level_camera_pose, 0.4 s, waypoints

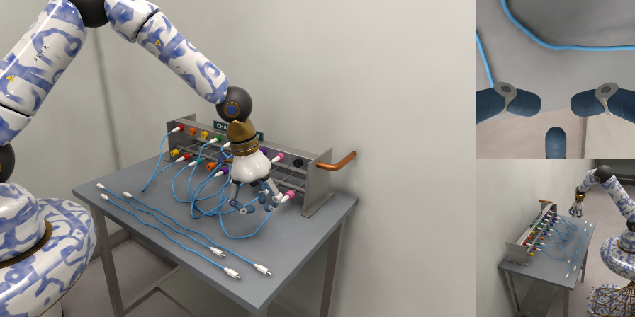R 51 413 640, 24 97 -1, 94 -23 27, 28, tips 0 -22 133, 19 11 132, -19 11 132. Base. Camera 511, 0 41 91, 100 0 0
R513603410524597499594477527028t500500500i500500500m500500500 B500500500

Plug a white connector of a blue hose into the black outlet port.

R511612395504600499599496486028t500501499i501500500m499500500
